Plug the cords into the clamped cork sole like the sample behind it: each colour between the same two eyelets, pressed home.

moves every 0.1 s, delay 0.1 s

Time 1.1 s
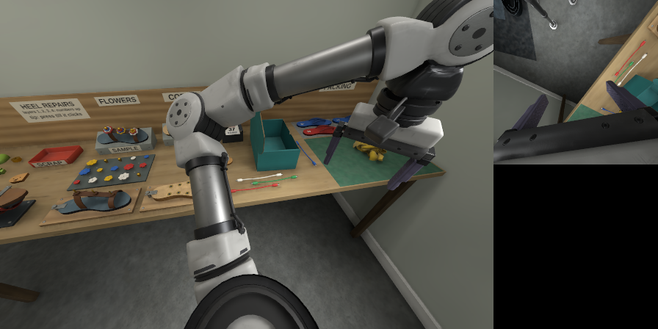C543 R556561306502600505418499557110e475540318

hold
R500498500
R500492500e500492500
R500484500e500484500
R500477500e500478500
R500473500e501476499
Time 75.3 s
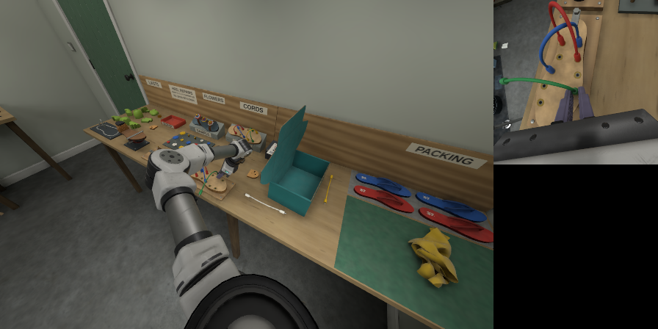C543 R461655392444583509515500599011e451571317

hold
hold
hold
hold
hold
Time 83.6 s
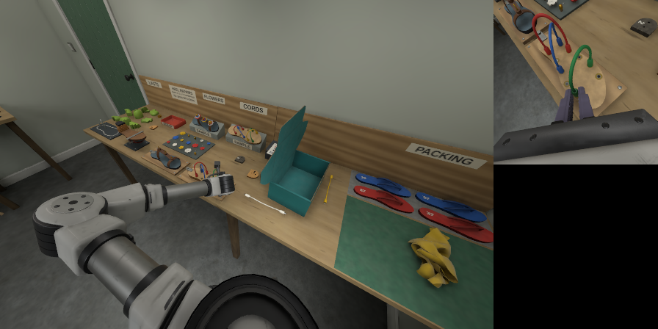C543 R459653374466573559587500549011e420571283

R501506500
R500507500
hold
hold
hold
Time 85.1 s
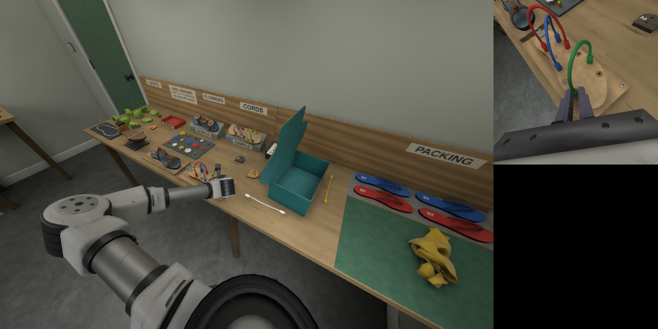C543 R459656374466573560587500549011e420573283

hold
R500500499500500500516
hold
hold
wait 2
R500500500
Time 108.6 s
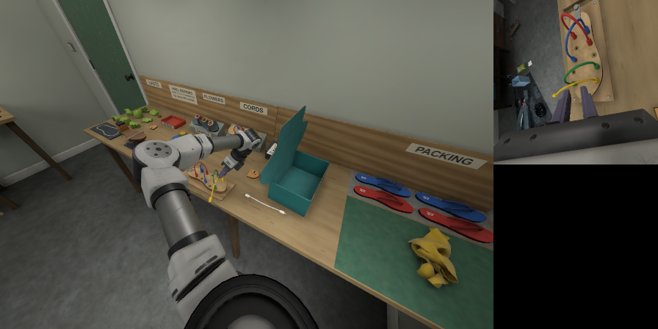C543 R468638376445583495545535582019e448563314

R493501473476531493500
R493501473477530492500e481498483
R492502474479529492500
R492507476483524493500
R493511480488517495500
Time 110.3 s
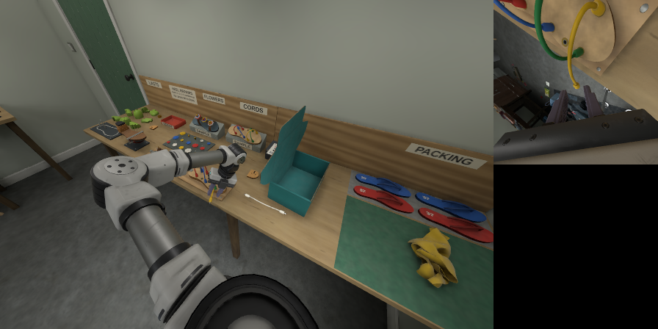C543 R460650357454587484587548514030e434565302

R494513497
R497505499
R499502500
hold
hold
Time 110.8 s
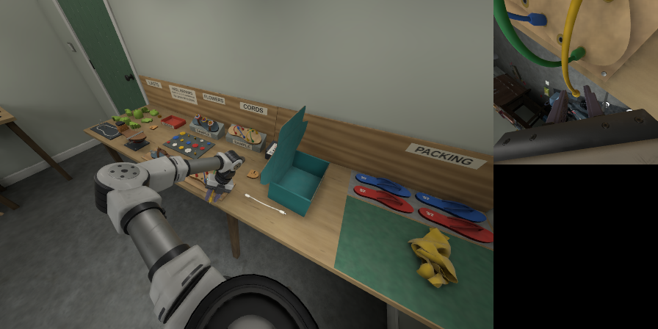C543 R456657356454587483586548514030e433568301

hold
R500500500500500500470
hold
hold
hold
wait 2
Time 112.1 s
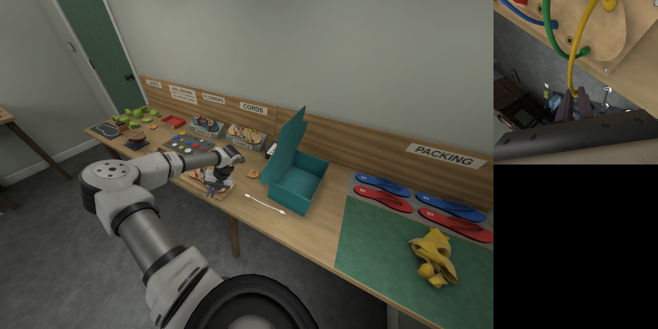C543 R456648357457590489589544513011e431563297

R496462523520513482500
R495470533522515483500
R494485538523515484500
R494501538524516485500
R494520530524516487500
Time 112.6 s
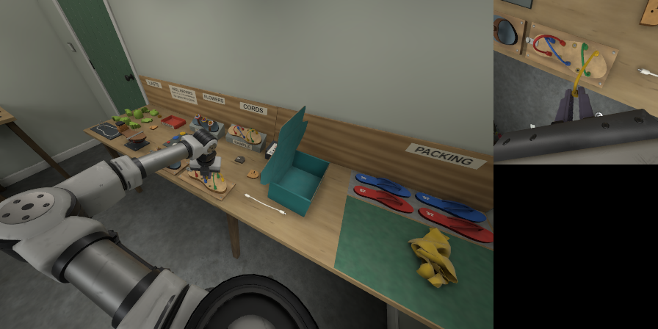C543 R454630370486595529599514502011e418562276

R496535517523515489500
R499542506518511492500
R501540501510506496500
R502531501504503499500
R501520501e501516499
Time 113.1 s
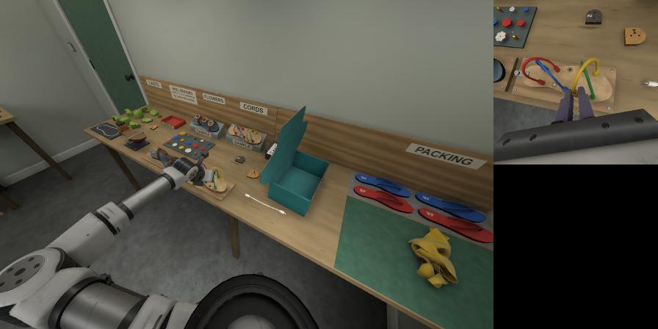C543 R452646378510580558598500482011e412585262

R500510500
hold
hold
hold
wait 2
R499503500
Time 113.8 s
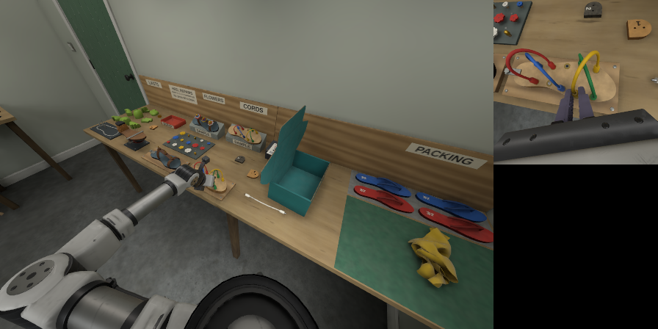C543 R452651378511580559598500482011e413589261

R498505500
R499506500
R500506500
R500506500
R500506500
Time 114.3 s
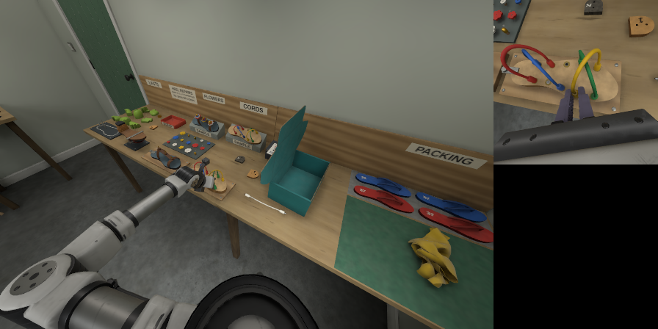C543 R452653378511580559598500482011e413590261

R499506500
R500506500
R500506500
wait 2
R500508500
R500510501
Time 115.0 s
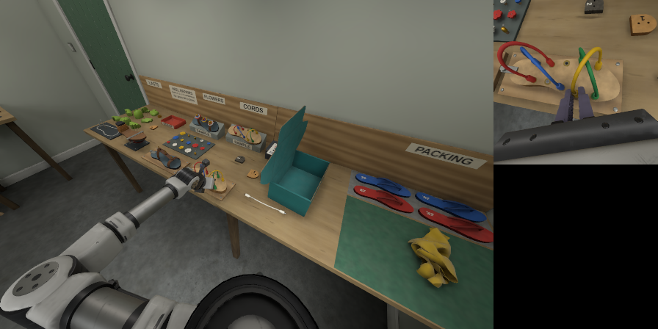C543 R451654378511579560598501482011e413591261

R500512501
R500514501
hold
hold
R500506501
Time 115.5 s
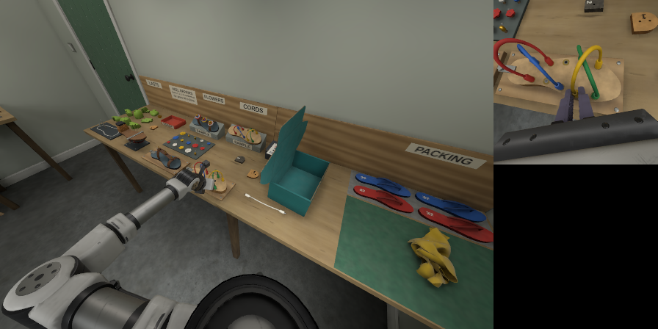C543 R451656379511579560598501481011e413593262

R500502501
hold
hold
R500500500500500500500
hold
hold
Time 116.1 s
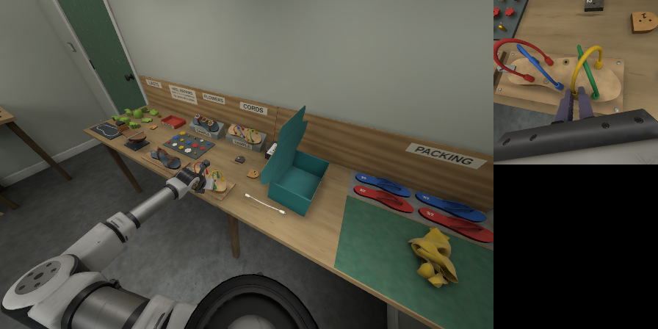C543 R451656378511580559598501481011e413592261

hold
R500500500500500500510
R500500500500500500508
hold
hold
hold
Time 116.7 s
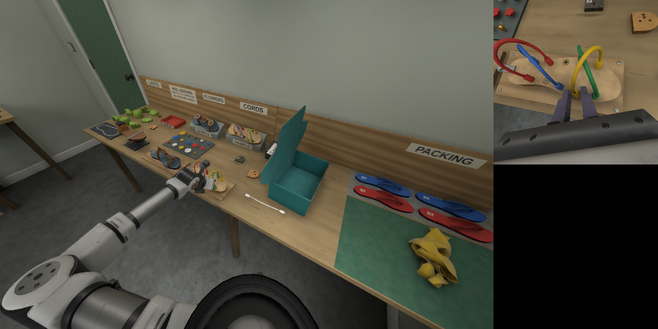C543 R451656378511580559598501481019e413592261

R499494497
R498485493
R497472487
R497462484
R497462485
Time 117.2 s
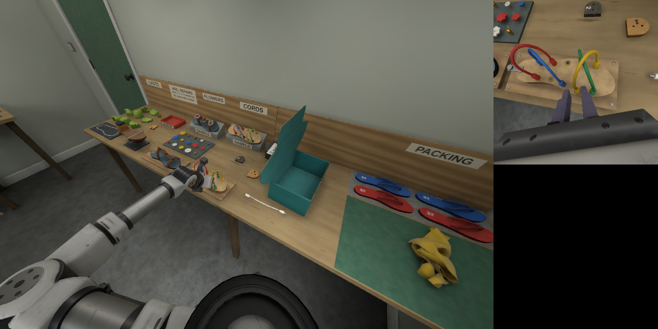C543 R451647374511580560598501482019e412588258

R499468490499500500500
R500481495
hold
R499499500
hold
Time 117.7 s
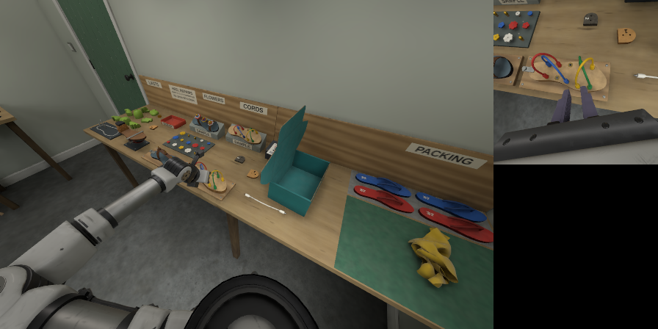C543 R450636371511580559598501482019e411579253

hold
hold
R500488501501500500517e499499498
R500476502
R500469502
R500470502
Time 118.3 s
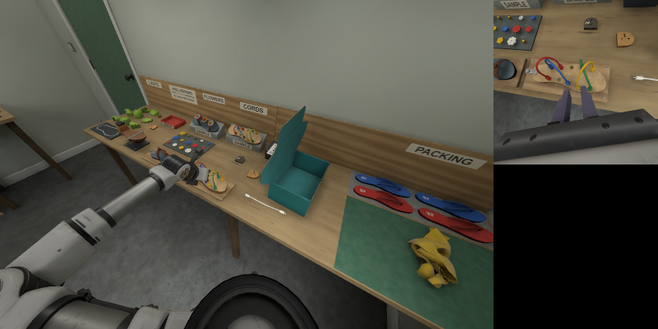C543 R450632371511580560598500482019e411578253

R500478501
R499488500
R499495500
hold
hold
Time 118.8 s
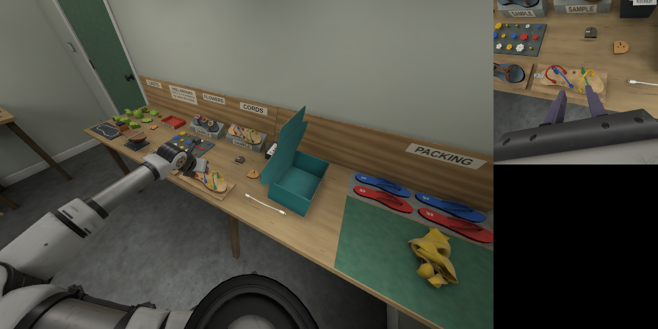C543 R450622372511580560598501482036e411573253

hold
hold
hold
hold
hold
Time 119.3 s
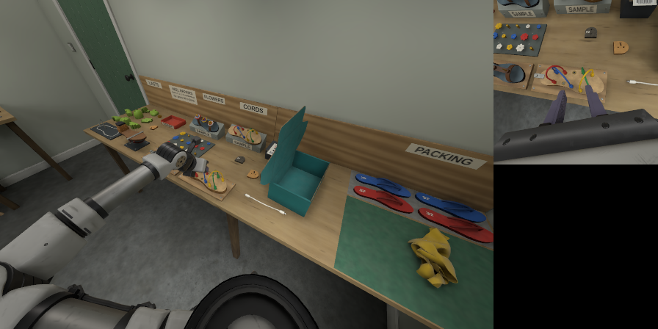C543 R450622372511580560598501482036e411573253

hold
hold
hold
hold
hold
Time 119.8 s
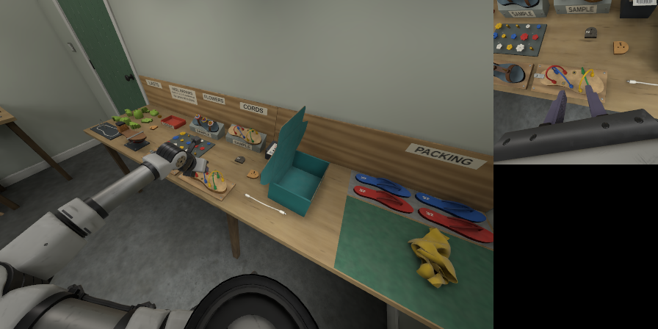C543 R450622372511580560598501482036e411573253

done
